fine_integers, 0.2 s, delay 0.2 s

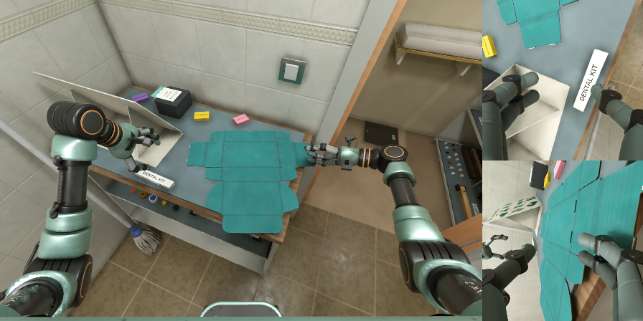R 609 -245 77, 36 88 -31, 18 -40 -90, 48, tips 0 -40 146, 12 25 147, -12 25 147. L 539 271 165, 39 -19 -90, -89 18 -43, 59, tips 0 41 145, 12 -35 147, -12 -35 147. Base. Head 0 52. Camera 129 0 657, 61 0 -79, 0 -100 0
60884,-24506,7689,-19165,648,-4882,4839,0,-4026,14615,1151,2523,14697,-1152,2522,14698,53946,27069,16505,-17934,22573,-5958,5929,0,4141,14538,1152,-3498,14657,-1152,-3499,14657,0,0,0,-17,9079

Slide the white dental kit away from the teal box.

59500,-29036,4105,-18176,3910,-4430,2779,0,-2363,14523,1152,2126,14595,-1151,2125,14596,53486,28127,10372,-17214,25098,-4274,4835,0,3326,14431,1152,-2880,14546,-1151,-2881,14546,4,7,0,-14,9078
